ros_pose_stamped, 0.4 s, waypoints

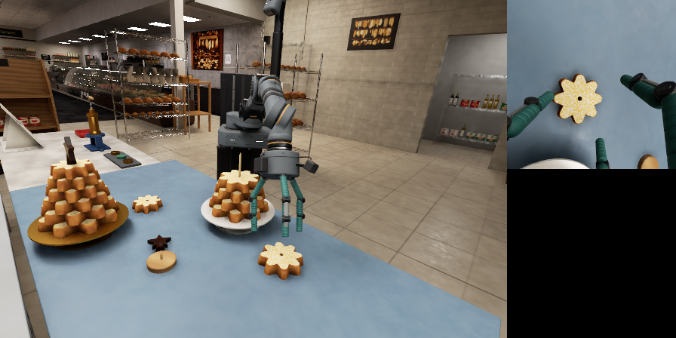R 827 156 891, 45 4 -89, 89 8 45, 121. Camera 1381 80 1249, -94 0 -33, -2 100 6
pose: {position: {x: 0.8267, y: 0.1561, z: 0.8912}, orientation: {x: 0.655, y: 0.719, z: 0.171, w: 0.157}}
gripper: {position: 0.1214}

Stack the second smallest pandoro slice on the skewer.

pose: {position: {x: 0.8362, y: 0.1637, z: 0.8661}, orientation: {x: 0.670, y: 0.703, z: 0.170, w: 0.167}}
